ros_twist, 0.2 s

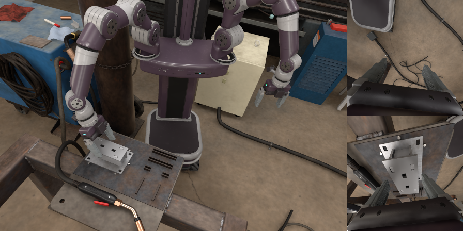R 496 -327 753, 21 35 -91, -92 38 -7, 85. L 281 385 823, 0 0 -100, 0 100 0, 94. Base. Camera 1017 -122 1528, -67 7 -74, 2 100 8

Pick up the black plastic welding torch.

right_twist: {linear: {x: 0.035, y: -0.021, z: 0.115}, angular: {x: -0.32, y: -0.17, z: -0.03}}
right_gripper: {position: 0.085}
left_twist: {linear: {x: 0.000, y: 0.000, z: 0.000}, angular: {x: 0.00, y: 0.00, z: 0.00}}
left_gripper: {position: 0.094}
cmd_vel: {linear: {x: 0.000, y: 0.000}, angular: {z: 0.00}}
